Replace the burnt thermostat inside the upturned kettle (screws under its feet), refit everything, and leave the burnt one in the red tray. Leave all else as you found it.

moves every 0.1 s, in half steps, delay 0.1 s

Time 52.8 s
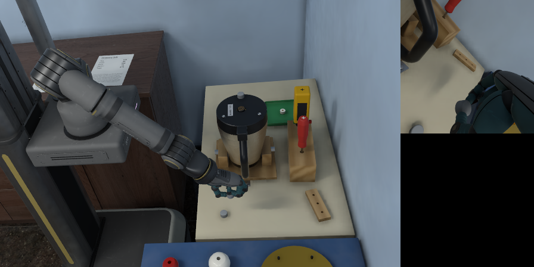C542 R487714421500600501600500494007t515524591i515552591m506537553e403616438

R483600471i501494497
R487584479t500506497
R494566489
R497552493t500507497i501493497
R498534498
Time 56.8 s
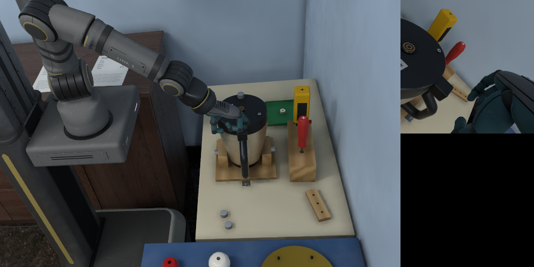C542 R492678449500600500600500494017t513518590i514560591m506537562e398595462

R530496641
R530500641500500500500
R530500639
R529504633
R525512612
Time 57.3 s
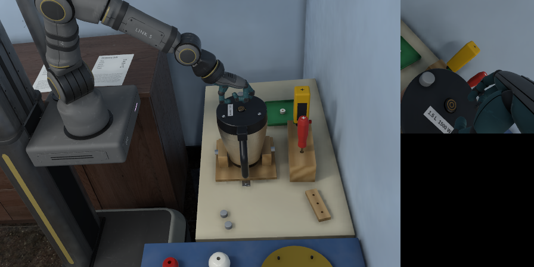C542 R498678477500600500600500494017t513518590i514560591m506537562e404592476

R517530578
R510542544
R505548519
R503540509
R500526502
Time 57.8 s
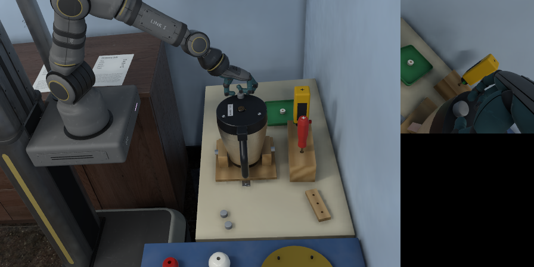C542 R501684489500600500600500494017t513518590i514560591m506537562e410593481

hold
Ri500501501
hold
hold
Rt501504500i500496501
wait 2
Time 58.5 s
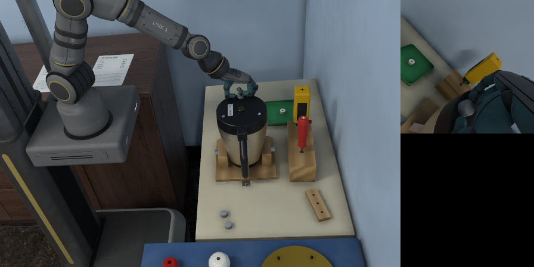C542 R501686490501600500600499494016t514519590i514560591m506537562e411593482

Rt500503501i500496501
Ri500496501
Ri500496501
R500506498t501503500i500501501
hold
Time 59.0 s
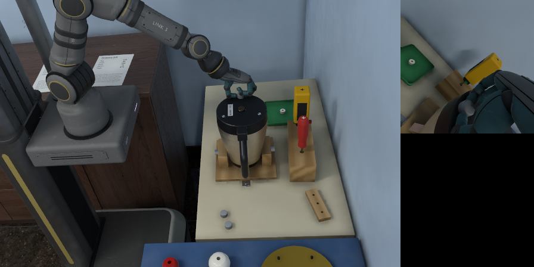C542 R501686490500600500600500494009t514524590i515554591m506537562e411593482

Rt501508497i501491497m500500499
Rt502517491i503482490m500500497
Rt504524485i506477484
Ri505477484m500500497
Rt503525485m500500497
Ri505477484
R500502498m500500497
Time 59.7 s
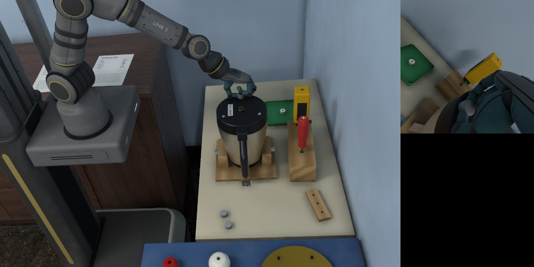C542 R501686490501600500600499494006t515526590i515553590m506537558e411593482

R500498498
R500494498
R500490498m500500498
R500486498i505476482
R500484498
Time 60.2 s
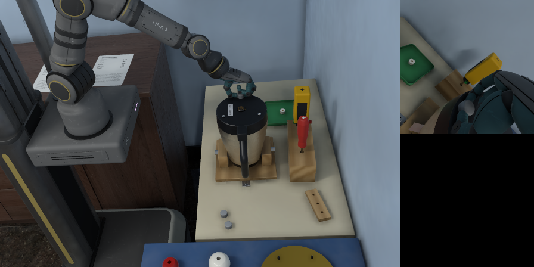C542 R501686490500600500600500494006t515527590i515553591m506537555e411593482

R500486498t503522486m500501499
R500488498
R500490500t502518491i504478484m500501499
R500492500t502514494i504481487m500501498
Rt501510496i503484490
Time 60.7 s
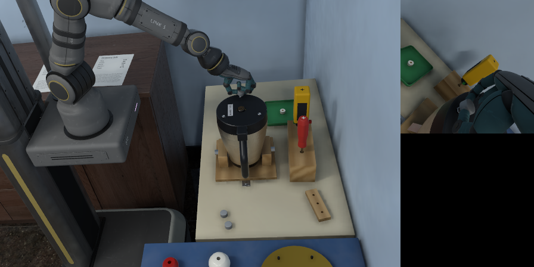C542 R501683490500600500600500494005t515528588i515553592m506538553e410593482

Rt501508497i503487492
Ri503487492
hold
R498498502t501508497i498489494m500499501
R481494515t501506498i498491495
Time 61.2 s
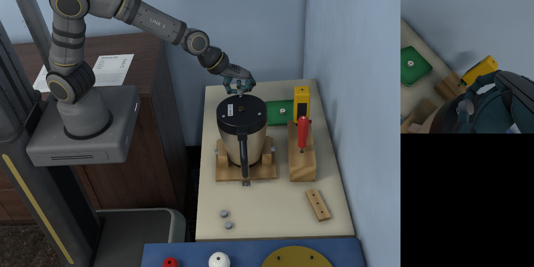C542 R501682490500600500600500494006t514526589i518552591m506539551e409593482

R460488531500502500500t501505499i499492496
R444488543500514500500t501504499i501493497
R439492546500528502500t501504499i501494497
R441500544500542502500i501495497
R446506541500548500500t501503499
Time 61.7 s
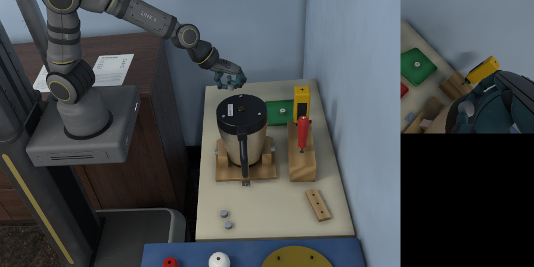C542 R492681497499600500599501486007t514525591i515552591m506538552e401590488

R453516536500550500500i501496498
R458528531500548498500
R460558531500534498500
R458590531
R463618528m500500501e579524504
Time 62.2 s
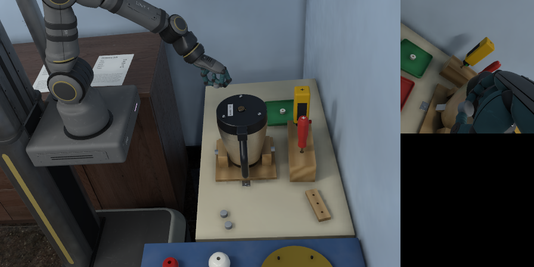C542 R484685503500600500591500459008t515524591i515552591m506538552e401590491

R470634523
R476640518
R481640515t499503499
R483634513t500504498
R485626514t500505498i501495498
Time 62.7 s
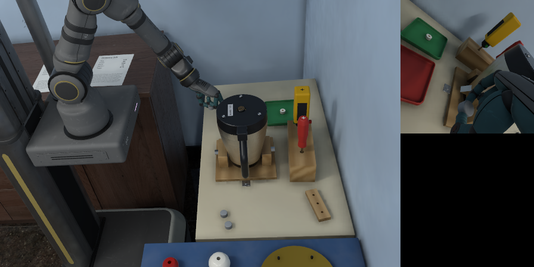C542 R478710508500600499590500456008t515524591i515552591m506538553e420597492

R488608510t501506498i501494497
R491590506t501507497i501493496
R493570503t501506498i501494497
R498552502t500503499i500497499
R498534500
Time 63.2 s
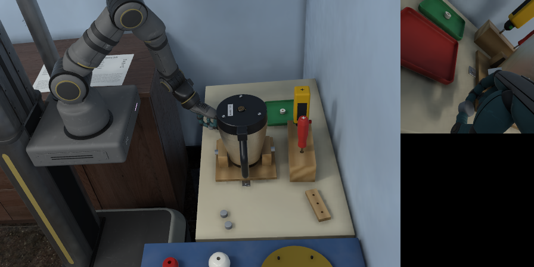C542 R475732510500600500590500456008t515525590i515552591m506538553e436612495

hold
Ri501496498
hold
hold
hold
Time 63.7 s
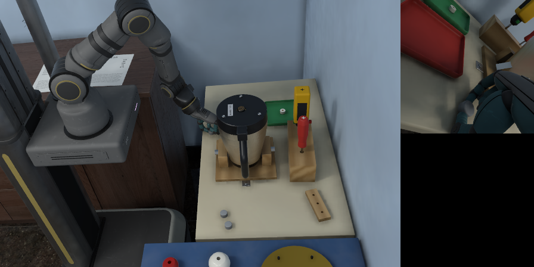C542 R475736510500600500590500456008t515524590i515552591m506538553e439615495

R500498498
hold
R501498496
hold
hold
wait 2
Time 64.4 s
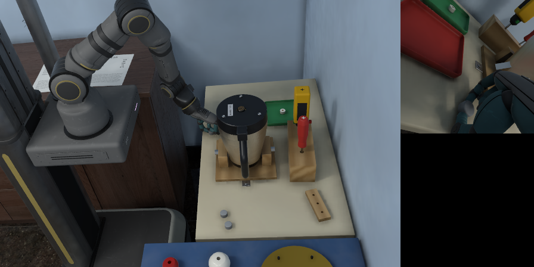C542 R475736510500600500590500456008t515524590i515552591m506538553e439615495

Rt500501499i500498499
Rt500499500i500499500
Ri500501500
Rt500498500i500502500
Rt500498500i500502500
Rt500497500i500503500
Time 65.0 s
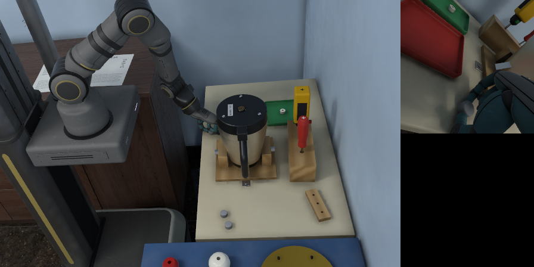C542 R475736510500600500590500456010t514523591i515554591m506538553e439615495

Rt499496500i499506500m500499503
Rm500499506
Rm500499506
Rm500500505
R500496500m500500504
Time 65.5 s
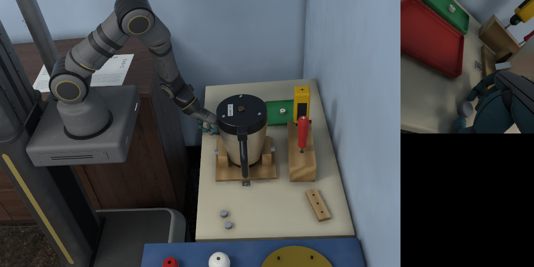C542 R475736510500600500590500456017t514518591i514560591m506536558e439615495

R500490500
R500482500
R500476498
R505464497
R513446494
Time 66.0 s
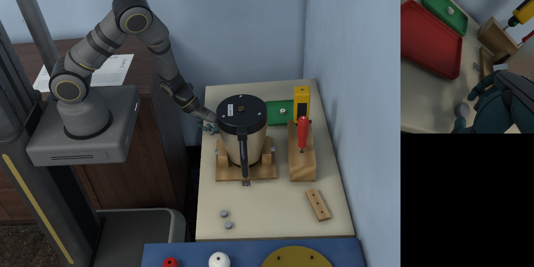C542 R475733510500600500590500456017t514518591i514561591m506536562e437612495

R522422492
R531398487
R537380486
R540370483
R542366483
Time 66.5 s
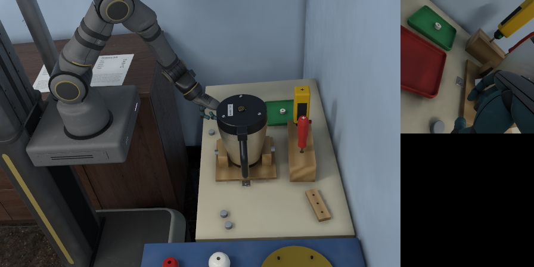C542 R479718508500600500590500456017t514518591i514561591m506536562e427602493

R546364482
R552368481
R561374476
R574384472500492502500
R587394467500484502500
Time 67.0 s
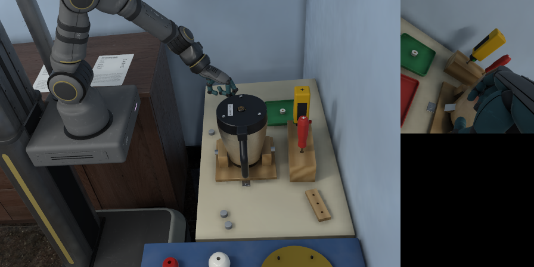C542 R489692504500600500590500456017t514518591i514561591m506536562e411593490

R598406461500474502500
R607418458500470500500
R614428453500470500500
R620436452500472498500
R624446451500474498500e576550447
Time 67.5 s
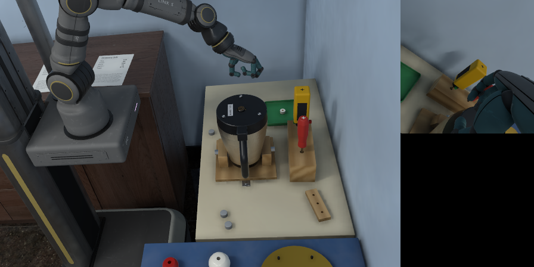C542 R508673497499600500595501469017t514518591i514561591m506536562e413594485

R626456451500472498500e587564444
R624474451500476498500
R618496452
R599518459
R577528469
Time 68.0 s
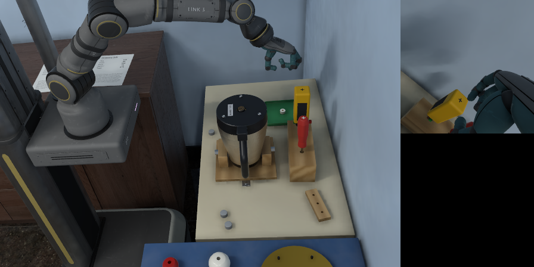C542 R533665488499600500599501486017t513518591i514561591m506536562e430606475

R551528478
hold
R511508494
hold
R500500500500500500500
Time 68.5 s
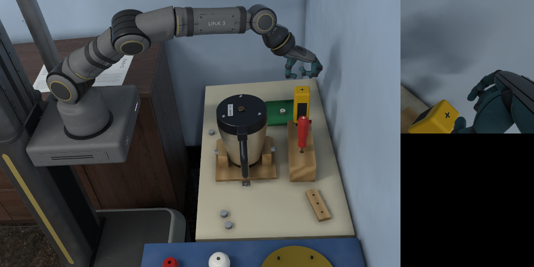C542 R543670483500600500599500487017t513518591i514561591m506536562e439617474

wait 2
R500498500
Rt501498503i500503505m499500504
Rt501491510i500512511m499504519
Rt500480513i502522512m498524536
Rt499475509i503521507m498544536
Ri504515501m499546522
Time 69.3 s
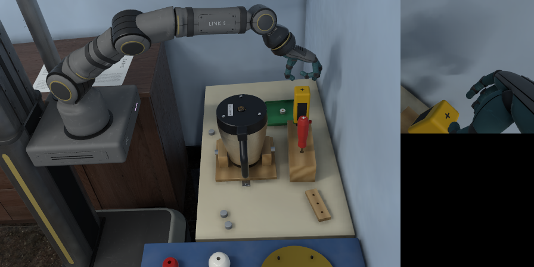C542 R543670483500600500599500487036t514509601i514574603m504541584e439617475

Rm501529506
Rt499496499m501515500
hold
hold
R500522500500498500500t500502501i500493502m500497500
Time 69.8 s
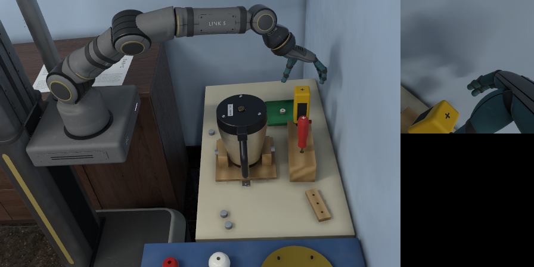C542 R543670483500600500599500487080t513490603i518589604m504589605e439617475

R502546502t500508501i500487501m500490500
R502568502t500512501i500485501m500488500
R502576502500498500500t500511501i500490500m500488500
R500580500t500509500m500495500
R498580500t500505499m500495500
